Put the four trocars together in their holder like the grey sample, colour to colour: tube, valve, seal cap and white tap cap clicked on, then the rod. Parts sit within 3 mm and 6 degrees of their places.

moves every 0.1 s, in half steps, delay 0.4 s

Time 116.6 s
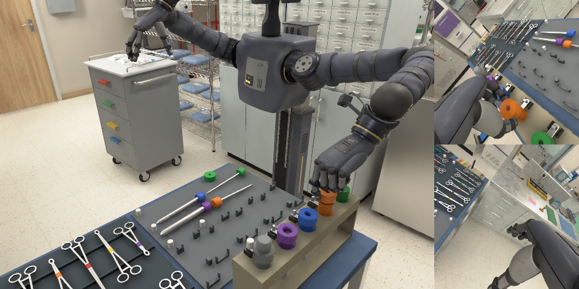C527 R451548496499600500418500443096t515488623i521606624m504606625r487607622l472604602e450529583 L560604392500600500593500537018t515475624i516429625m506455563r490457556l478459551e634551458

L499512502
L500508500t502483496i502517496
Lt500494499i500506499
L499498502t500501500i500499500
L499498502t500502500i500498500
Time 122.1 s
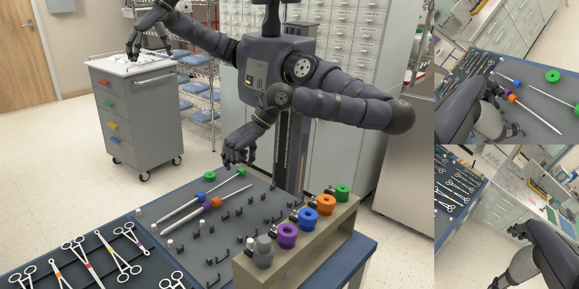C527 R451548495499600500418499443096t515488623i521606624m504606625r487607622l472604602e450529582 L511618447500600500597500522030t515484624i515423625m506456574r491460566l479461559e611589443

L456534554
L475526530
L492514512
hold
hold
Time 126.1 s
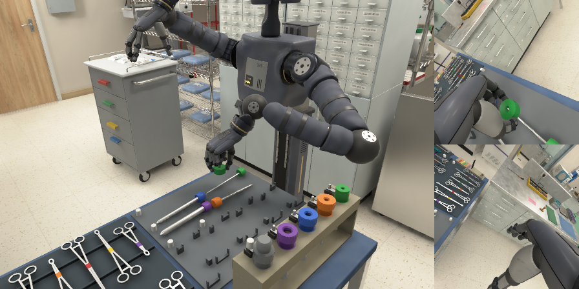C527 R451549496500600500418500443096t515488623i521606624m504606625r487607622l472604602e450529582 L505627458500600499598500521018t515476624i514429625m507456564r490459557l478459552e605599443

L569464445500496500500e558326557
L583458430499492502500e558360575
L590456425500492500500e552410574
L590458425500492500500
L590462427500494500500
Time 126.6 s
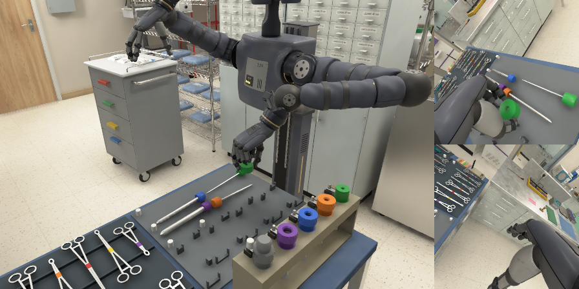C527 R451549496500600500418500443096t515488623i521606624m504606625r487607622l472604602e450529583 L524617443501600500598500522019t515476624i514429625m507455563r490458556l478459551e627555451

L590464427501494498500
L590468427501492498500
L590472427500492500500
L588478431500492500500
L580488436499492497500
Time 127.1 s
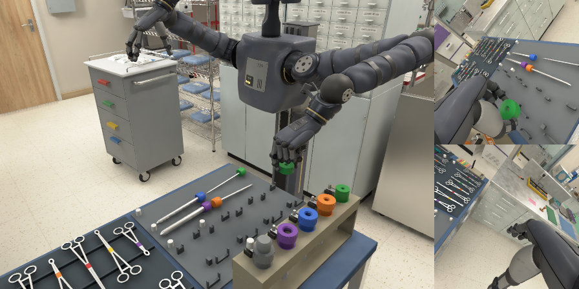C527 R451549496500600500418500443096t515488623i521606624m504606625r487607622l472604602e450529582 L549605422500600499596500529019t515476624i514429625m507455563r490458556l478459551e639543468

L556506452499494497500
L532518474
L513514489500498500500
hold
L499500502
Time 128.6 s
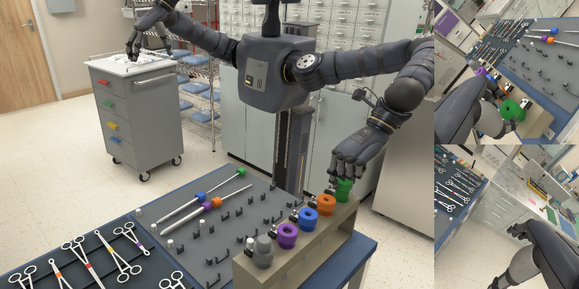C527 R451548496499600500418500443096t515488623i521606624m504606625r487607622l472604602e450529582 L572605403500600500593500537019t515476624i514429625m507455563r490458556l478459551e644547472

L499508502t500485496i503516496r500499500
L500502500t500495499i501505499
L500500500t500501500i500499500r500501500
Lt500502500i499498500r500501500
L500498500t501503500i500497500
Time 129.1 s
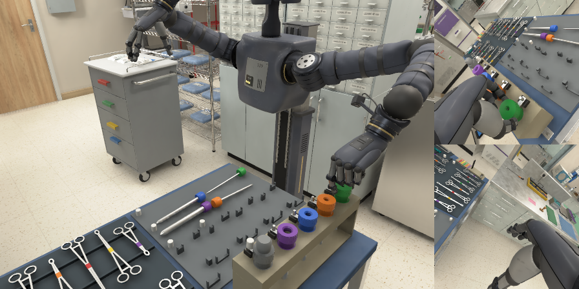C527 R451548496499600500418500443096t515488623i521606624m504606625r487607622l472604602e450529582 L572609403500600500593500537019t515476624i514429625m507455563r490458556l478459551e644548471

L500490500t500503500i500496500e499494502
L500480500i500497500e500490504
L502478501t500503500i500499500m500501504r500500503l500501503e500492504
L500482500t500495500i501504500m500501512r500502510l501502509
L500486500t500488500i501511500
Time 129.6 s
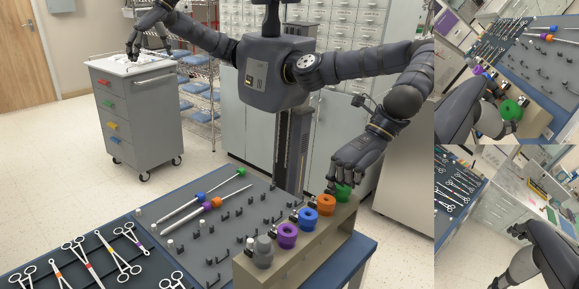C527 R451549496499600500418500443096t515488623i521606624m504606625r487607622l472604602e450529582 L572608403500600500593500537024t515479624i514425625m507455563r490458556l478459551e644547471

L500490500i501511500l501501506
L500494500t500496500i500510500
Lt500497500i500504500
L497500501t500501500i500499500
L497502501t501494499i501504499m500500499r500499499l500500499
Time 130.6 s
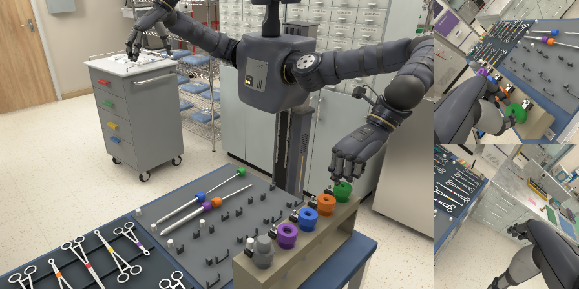C527 R451549496499600500418500443096t515488623i521606624m504606625r487607622l472604602e450529582 L572603403500600500593500537005t515467624i516438625m507456574r490460565l479461559e644546472

L500504500i498492503r500500502
L500510500
L500516500
L500522500
L500528500i500498500
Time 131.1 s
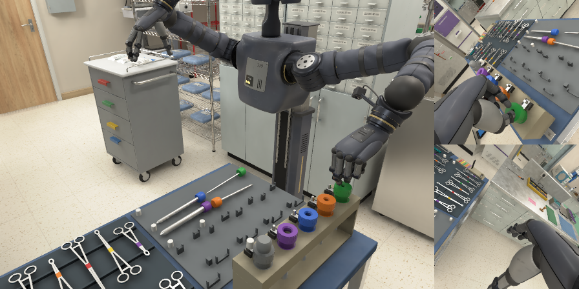C527 R451549496499600500418500443096t515488623i521606624m504606625r487607622l472604602e450529582 L572604403500600500593500537004t515467624i516439625m506456574r490460566l478461560e644546472

L500534500
L501536498t500500501
hold
Lt501494499i501506499m500501498r500500499l501500499
Lt502487496i502513496m500500497r500500497l501500497
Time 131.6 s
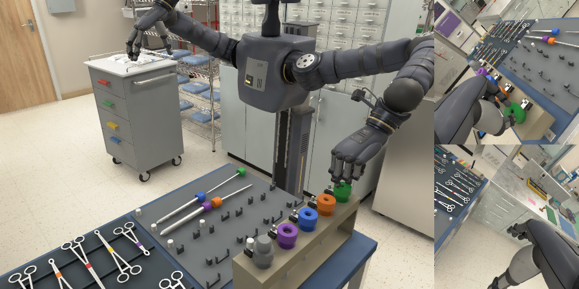C527 R451548497499600500418499443096t515488623i521606624m504606625r487607622l472604602e450529582 L572605403499600499593501538006t515469624i515439625m507456574r490460566l478461560e644547471

Lt502484495i503516495
L499534497t502486496i502511496m500500497r500500497
L493528496t500505502i498489504m500500502r500500502l500500502
L489510494t500507503r500500502l500500502
L487490495t501508503
L473476500t501507502i499493501r500500501l500500501
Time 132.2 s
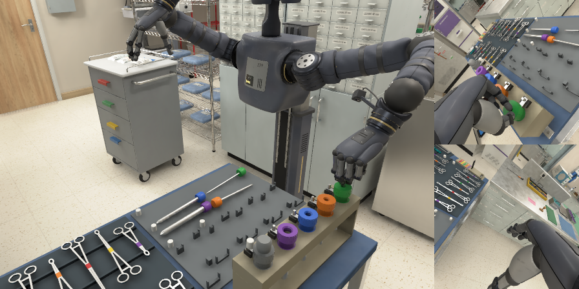C527 R452548497499600500418499443096t515488623i521606624m504606625r487607622l472604602e450529582 L573605404501600499593500538000t515463622i518451621m507456571r490460563l479461557e644547472

L456468507t501505500i499494500
L423488514t500502500
L392514516t500500499
L380532514e453518439
L381538513
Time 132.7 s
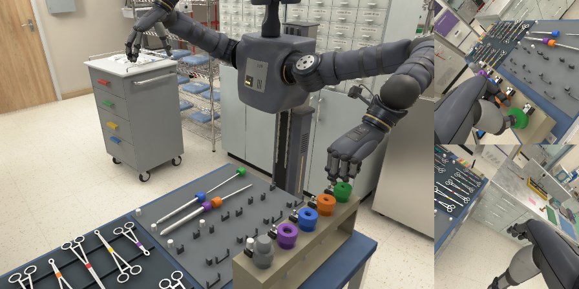C527 R451549495499600500418500443096t515488623i521606624m504606625r487607622l472604602e450529583 L567601404500600500593499537010t515472625i515437625m507456574r490460565l479461559e642546469

L384540515
L385540517
L387540514499500502500
L388542512e401662451
L385544513
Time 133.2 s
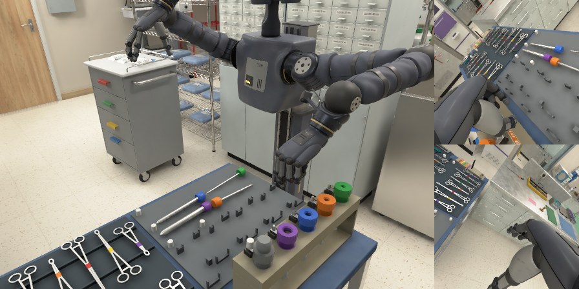C527 R451549496499600500418500443096t515488623i521606624m504606625r487607622l472604602e450529582 L536609408501600501593499537011t515472624i515434625m507456574r490460566l479461560e629556453

L383544516
L390546517
L402544515
L430540509
L459534506
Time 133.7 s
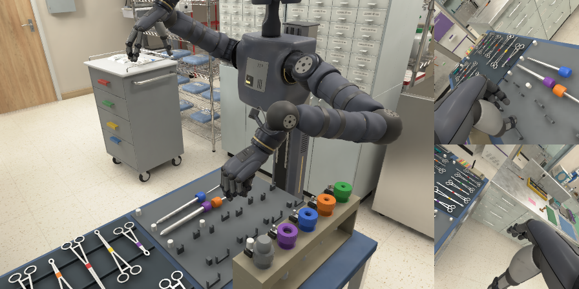C527 R451549495499600500418500443096t515488623i521606624m504606625r487607622l472604602e450529582 L505621411500600501593500537012t515472624i515434625m507456574r490460566l479461560e601593441

L483520502
hold
hold
hold
L500520500
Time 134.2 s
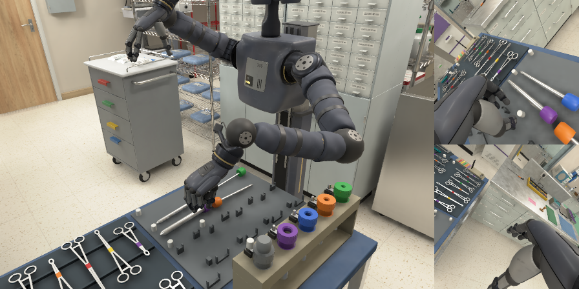C527 R451549496499600500418500443096t515488623i521606624m504606625r487607622l472604602e450529582 L488630414500600500593500537012t515472624i515434625m507456574r490460566l479461560e585602441

L501538503
L501544503
L500540500
L500532500
L500518500t500496500i501504500
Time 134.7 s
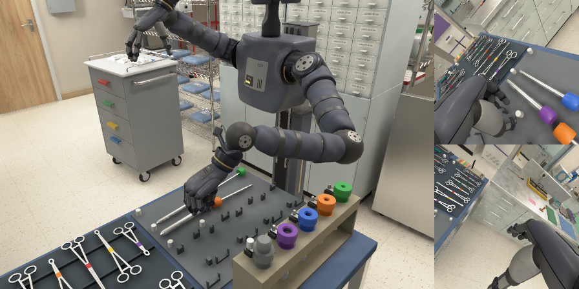C527 R451549496499600500418500443096t515488623i521606624m504606625r487607622l472604602e450529582 L488634414500600500593500537012t515472624i515434625m507456574r490460566l479461560e586604441

L500508500t500495500
L500504500i501504500
Lt500496500i500504500
Lt500497500i500504500
Lt500496500i500504500
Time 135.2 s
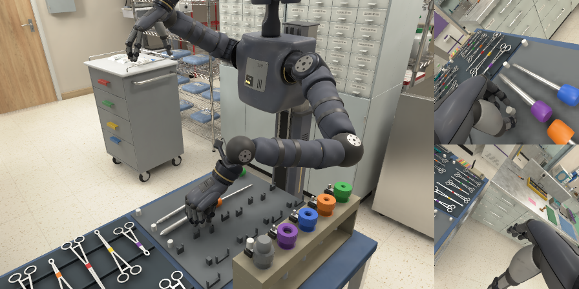C527 R451549496499600500418500443096t515488623i521606624m504606625r487607622l472604602e450529582 L488641414500600500593500537008t515469624i516437625m507456574r490460566l479461560e587606442

Lt500499499i500502499
Lt500495498i501506498m500500499r500500499l500500499
Lt500492497i501508497m500500497r500500497l501500497
hold
Lt501492498m500500497r500500497
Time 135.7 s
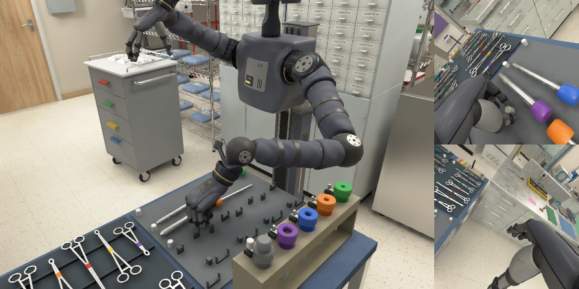C527 R451548496499600500418500443096t515488623i521606624m504606625r487607622l472604602e450529582 L488641414500600500593500537003t515466625i516440626m507456574r490460566l479461560e587606442

Lm500500497r500500497l501500497
Lt501492498i501508498m500500497
L500496500m500500497r500500497
L503476499t501491497m500500497r499500497l500500498
L509454491i502509497m500500497l500500498
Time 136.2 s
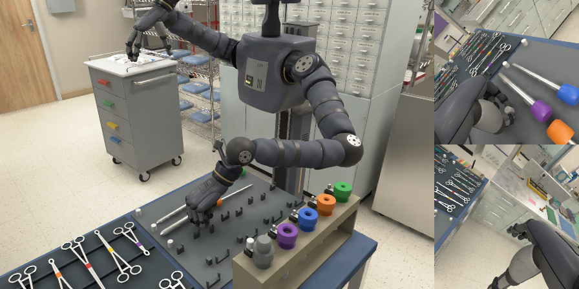C527 R451548496499600500418500443096t515488623i521606624m504606625r487607622l472604602e450529582 L488641414500600500593500537002t515465624i516441625m507456570r491460562l479461556e587606442

L530440473
L549434453t501491498m500500497r500499498l500499499
L563434438
L568438434
L568440434m500499499r500499499l500499499
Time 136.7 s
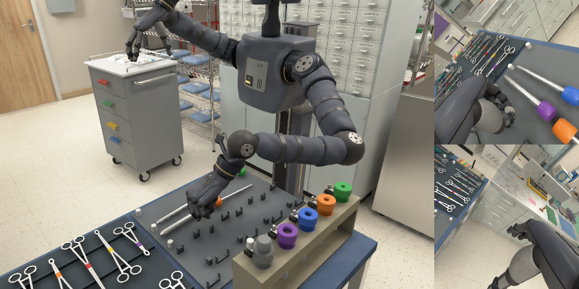C527 R451549496499600500418500443096t515488623i521606624m504606625r487607622l472604602e450529582 L491633411500600500593500537001t515465624i516441625m507456566r490460558l479461553e588602441

L569442432
L570444430
L570448430r499498499l500499499
L568454434
L560462441
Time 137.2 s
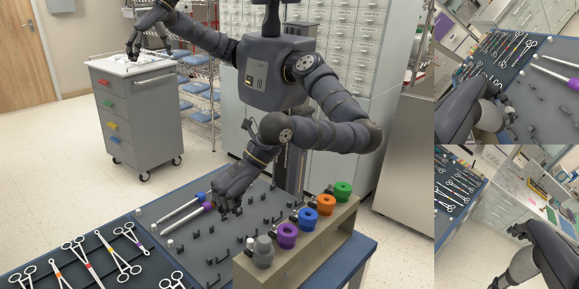C527 R451549496499600500418500443096t515488623i521606624m504606625r487607622l472604602e450529582 L509616393500600500593500537002t515465624i517442625m507455563r490459557l478459551e597592439

L545478456
L528494472
L514502487
hold
L500500500
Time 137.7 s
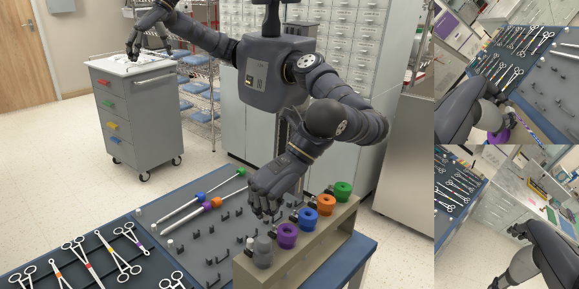C527 R451548496499600500418500443096t515488623i521606624m504606625r487607622l472604602e450529582 L526605376500600501593500537002t515465624i517441625m507455563r490457556l478458551e597587438

hold
hold
L499504502
L501510503t502491497
L502512501
L500510500
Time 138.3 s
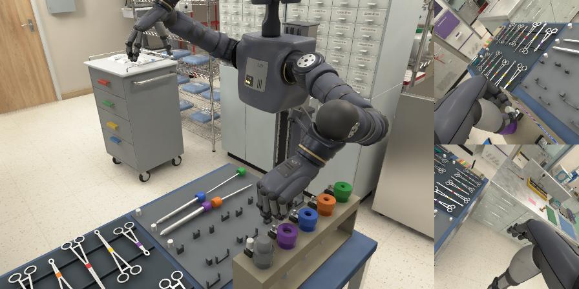C527 R451548496499600500418500443096t515488623i521606624m504606625r487607622l472604602e450529582 L528605374500600500593500537002t515465624i517441625m507455563r490457556l478458551e597586438

L500510500
L499510502
L500506500
L500504500
hold
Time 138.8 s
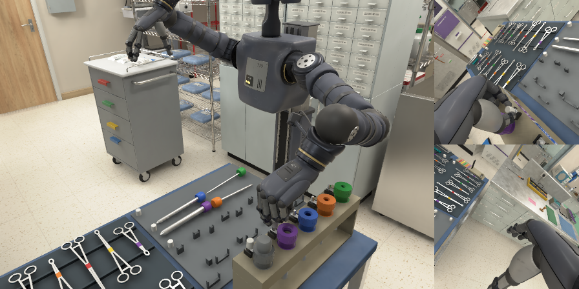C527 R451548496499600500418500443096t515488623i521606624m504606625r487607622l472604602e450529582 L528607375500600500593500537002t516465624i517441625m507455563r490457556l478458551e598587438

hold
hold
hold
L500498500t501495499i500504499
Lt499500500i500501500
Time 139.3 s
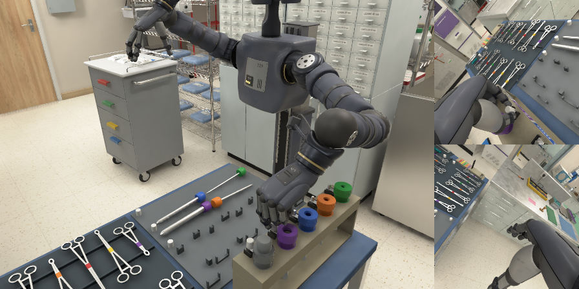C527 R451548496499600500418500443096t515488623i521606624m504606625r487607622l472604602e450529582 L528609375500600500593500537002t516465624i517441625m507455563r490457556l478458551e598588438

Lt500502500i500499500
L500496500t500503500i500497500
L500488500t500503500i500496500
L501480503i500497500
L501480503i499498500m500502503r500501504l500501503
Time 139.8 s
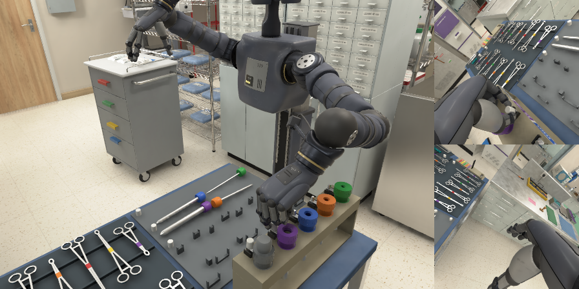C527 R451549496499600500418500443096t515488623i521606624m504606625r487607622l472604602e450529582 L528609375500600500593500537004t516467624i516440626m507455563r490457556l478458551e598587438

L500482500t499495500i499505500m499502511r501503510l501503509
L498488499
L498492499i500506500
Lt500495500i501507500r500500502
Lt500496500i501506500
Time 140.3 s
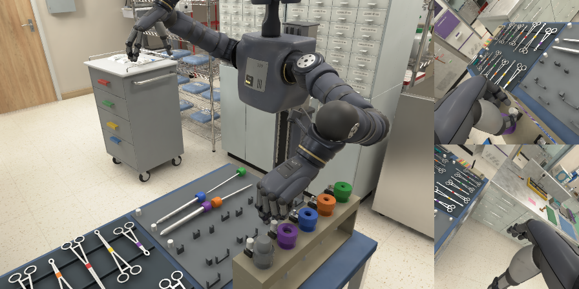C527 R451548496499600500418500443096t515488623i521606624m504606625r487607622l472604602e450529582 L528605375500600500593500537007t515469624i516437626m507457567r490459559l478460554e597586438

L500502500t500496500i501507499
L500506500t500496500
Li500502500
Lt501495498i501506498m500500499l500500499
Lt501491496i502511496m500500497r500500497l500500498
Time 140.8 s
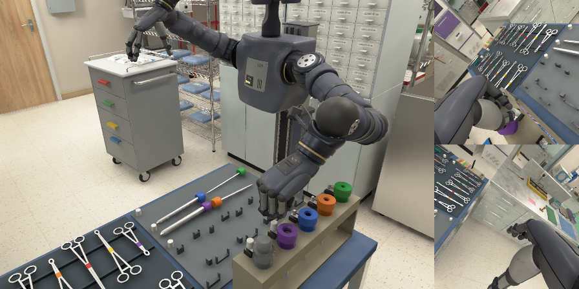C527 R451548496499600500418500443096t515488623i521606624m504606625r487607622l472604602e450529582 L528604375500600500593500537000t515461624i517447626m506457574r490460566l479461559e596586438

Lt501493497i502508497l501500497
Lt500495499i500501500m500500497r500500497
Lt501493499r500499498l500499498
L500502500t501494499r500499500l500499500
L498506499t501494498i501503499
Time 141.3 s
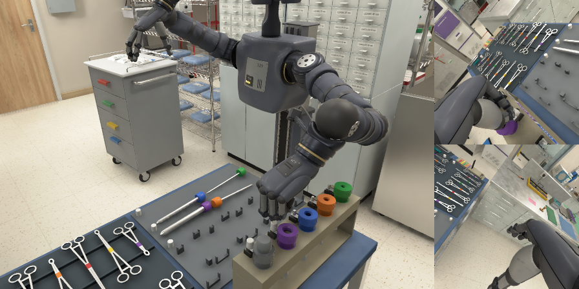C527 R451549496499600500418500443096t515488623i521606624m504606625r487607622l472604602e450529582 L528604374500600500593500537000t515462624i518452624m506457572r490460564l479461558e596586438

L498512499t500494498r499500500l500499500e508496502
L498518499m500500499r499500499l500500499e508500502
L500522500t500494498i500506498
L501528498t501489496i501510496m500500498r500499498l500500498
L502532496i501511496m501500497r500499497l500499498
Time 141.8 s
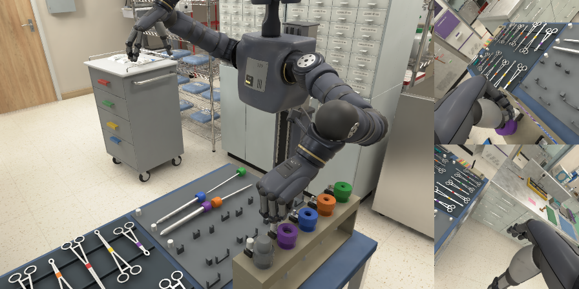C527 R451548496499600500418500443096t515488623i521606624m504606625r487607622l472604602e450529582 L527606374500600500593500537000t515460624i517449626m506457570r490459563l479460557e597586438

L501532494t502489497i502512496l501499498
Lm500500497r500499497l501499498
Lm500500497l500499498
Lr500499497
Lt501492497i501510496m500499498l500500499
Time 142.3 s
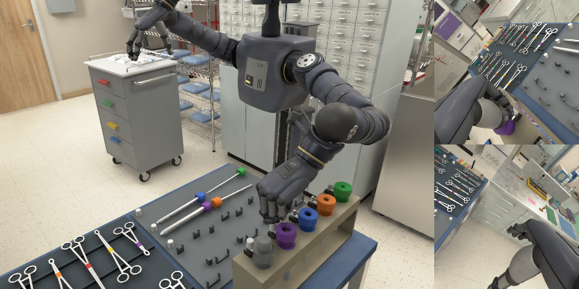C527 R451548497499600500418499443096t515488623i521606624m504606625r487607622l472604602e450529582 L527606375499600499593502537000t514458624i517449626m507457567r490459559l478459554e598586438

Lr500499499
L501520494t501493498i501508497m500499501r500500501
L501500494t501497499i500503499m500500504l501502502
L492480498t501502500i499493501m500501509r500502506l501503504
L477466510t501504500i499491501m500501509r500502508l500501504
L451472529i499493500l500501504
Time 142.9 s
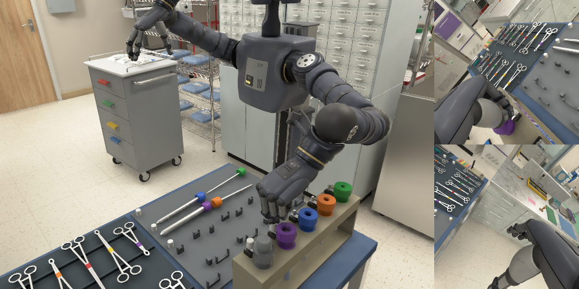C527 R451548497499600500418499443096t515488623i521606624m504606625r487607622l472604602e450529582 L527606375499600499593501537000t514458624i517449625m506456563r490457556l478458552e598586438

L422498543t501511500i499488500r500501504
L402522551t500510500i498486500r500500502
L397534550i499491500l501500502
L400536550
L402538551
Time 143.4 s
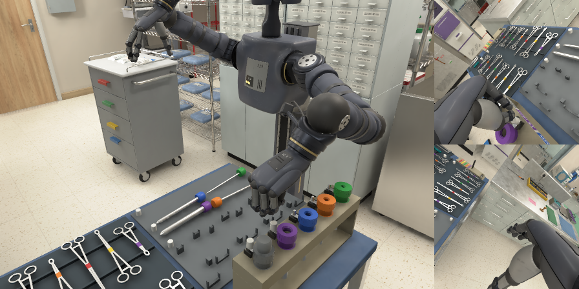C527 R451548496499600500418499443096t515488623i521606624m504606625r487607622l472604602e450529582 L520602378500600500593500537000t515463624i516445626m506457574r490460565l478461557e591587437

L403538553l500500501
L401540552
L403542549
L403544549
L407544549
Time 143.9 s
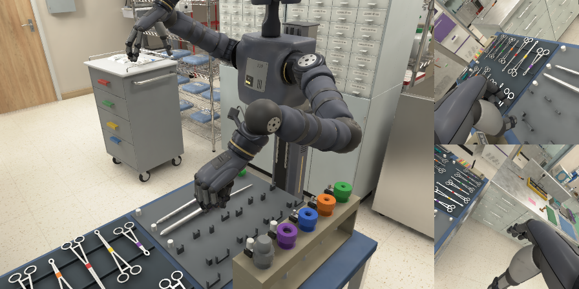C527 R451548496499600500418500443096t515488623i521606624m504606625r487607622l472604602e450529582 L492611392500600500593500537012t515472624i515435626m507456574r490460566l479461559e576594438

L413544547e438510520
L429540537
L453534525
L476526512
L491514504
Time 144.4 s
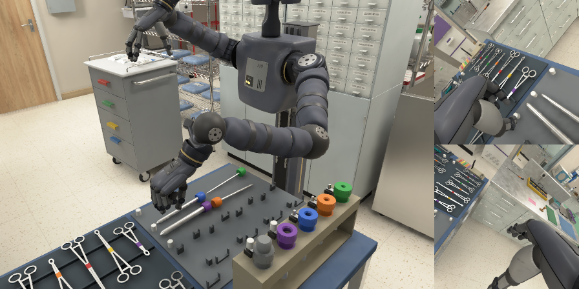C527 R451548496499600500418500443096t515488623i521606624m504606625r487607622l472604602e450529582 L465623406500600500593500537012t515473624i515435626m507456574r490460566l479461559e557599442

hold
hold
hold
L502516501
L502534501
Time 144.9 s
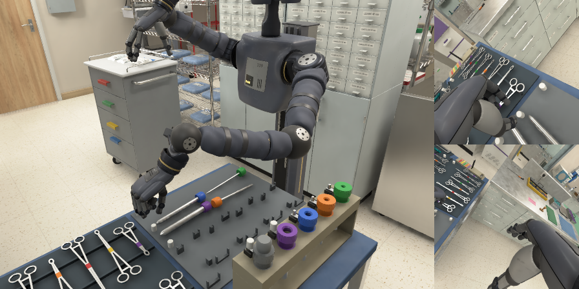C527 R451549496499600500418500443096t515488623i521606624m504606625r487607622l472604602e450529582 L456630411500600500593500537012t515473624i515435626m507456574r490460566l479461559e552600445

L503544499
L500542500
L499530502
L499516502t500496500i501506500
L500508500t500495500i501507500
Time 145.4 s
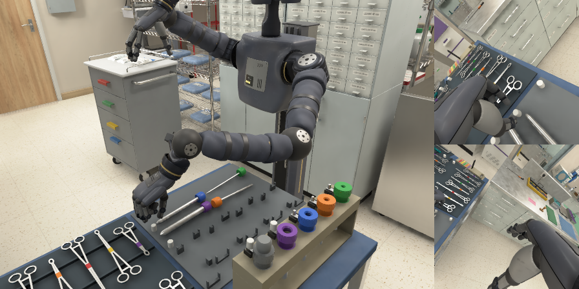C527 R451548496499600500418500443096t515488623i521606624m504606625r487607622l472604602e450529582 L456636411500600500593500537012t515473624i515435626m507456574r490460566l479461559e553603446

Lt500495500i501507500
Lt500495500i501507500
Lt500496500i501507500
Lt500497499i500505498
Lt501493497i501508496m500500498r500500498l500499498
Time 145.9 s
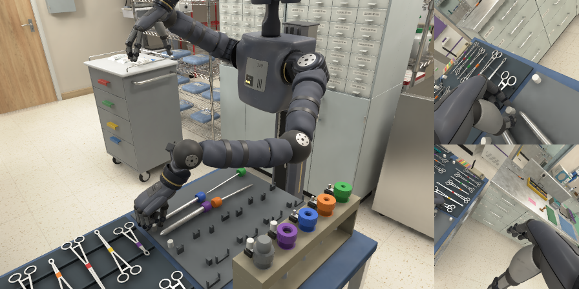C527 R451548496499600500418500443096t515488623i521606624m504606625r487607622l472604602e450529582 L456641411500600500593500537005t515468624i516441626m507456574r490460566l479461559e553605446

Lt501489496i501510495m500500497r500500497l501500497
Lm500500497
Lt501489497i502510497m500500497r500500497l501499497
Lm500500497r500500497l501500498
Lm500500497l500500498
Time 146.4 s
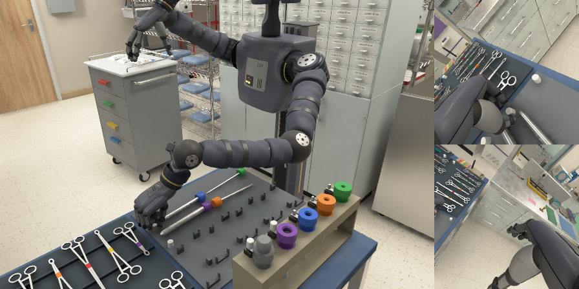C527 R451549496499600500418500443096t515488623i521606624m504606625r487607622l472604602e450529582 L456641411500600500593500537002t515468624i516444625m507456572r490460565l479461558e553605446

L500500500m500500497r500500497l500500498
L502496501
L507478499m500500497r500500497l500499498
L516456495
L548444486
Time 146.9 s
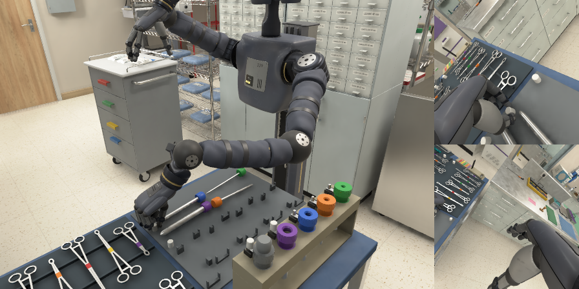C527 R451549496499600500418500443096t515488623i521606624m504606625r487607622l472604602e450529582 L456641411500600500593500537002t515467624i517443626m507456568r490460561l479461554e553605446

L580444476m500499498r500499498l500499499
L599448470
L603452470
L603456470m500500499r499499499l500499499
L603458470
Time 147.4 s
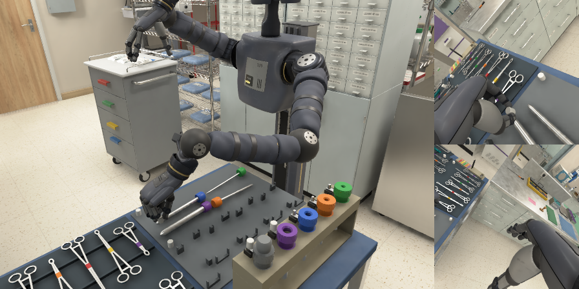C527 R451549496500600500418500443096t515488623i521606624m504606625r487607622l472604602e450529583 L466630408500600500593500537002t515467624i517443626m507456565r490460558l479460552e562602442

L603458470
L606458469r500498499e588462496
L606460469
L606462469
L605464471
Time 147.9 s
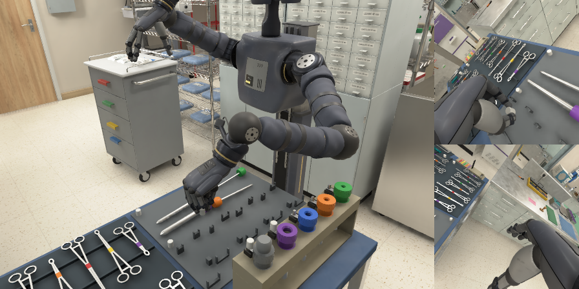C527 R451549496500600500418500443096t515488623i521606624m504606625r487607622l472604602e450529582 L495618399500600500593501537002t515467624i517443626m507455563r490458556l478458551e586596439

L604466468
L601468471
L592474474
L569488479
L543500486
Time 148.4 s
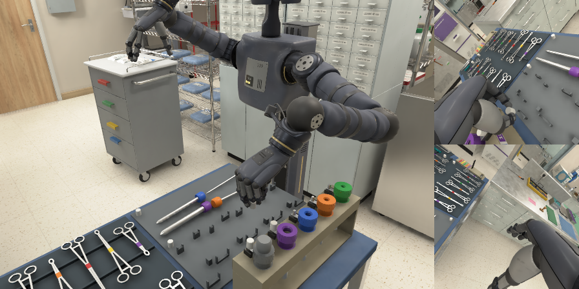C527 R451548496499600500418500443096t515488623i521606624m504606625r487607622l472604602e450529582 L524607391500600500593500537002t515467624i517443626m507455563r490457555l478458551e609584441

L519504494
hold
hold
hold
L501504503t502490497
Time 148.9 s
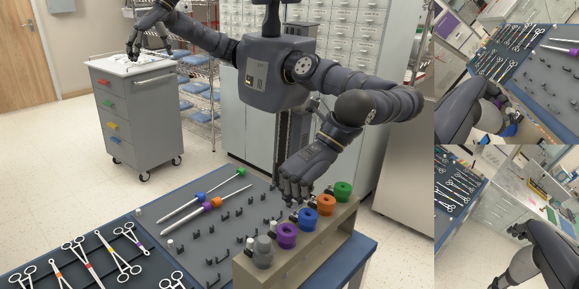C527 R451548496499600500418500443096t515488623i521606624m504606625r487607622l472604602e450529582 L540604386500600500593500537002t515467624i517443626m507455563r490457555l478458551e620573445

L501510503497500501500
L500512500
L500512500
L500510500
L500510500
L500508500
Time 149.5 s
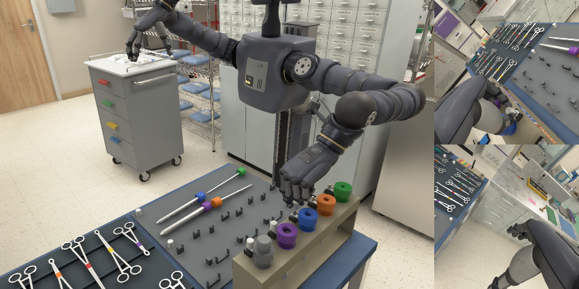C527 R451549496499600500418500443096t515488623i521606624m504606625r487607622l472604602e450529582 L541606386500600499593501537002t516467624i517443626m507455563r490457555l478458551e621571446

L500504500
hold
hold
Lt501495499i501505498
L500498500t500501500i500501500
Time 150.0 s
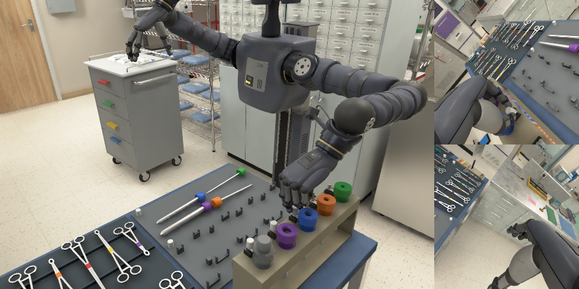C527 R451549496499600500418500443096t515488623i521606624m504606625r487607622l472604602e450529582 L540609386500600499593501537002t516467624i517443626m507455563r490457555l478458551e622571446

Lt500502500i500498500
L499496502t500503500i500497500
L499488502t500503500i499496500
L502480501t500503500
L502480501t500501500i499495500m500501504r500501502l500501501
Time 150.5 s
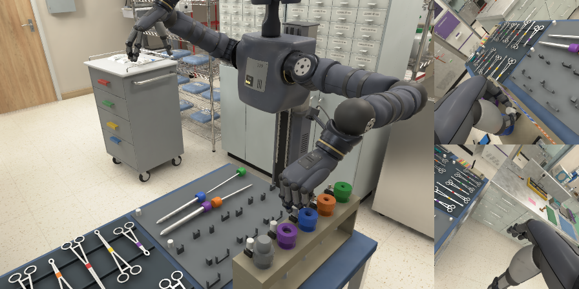C527 R451549496499600500418500443096t515488623i521606624m504606625r487607622l472604602e450529582 L540609386500600499593501537005t516469624i517442626m507455563r490457555l478458551e622571446

L500484500t499495500i500506499m500501511r500503511l501503509
L500488500
L500492500i500506500
Lt500496500i500505500
L500500500503500499500t500496500i500504500
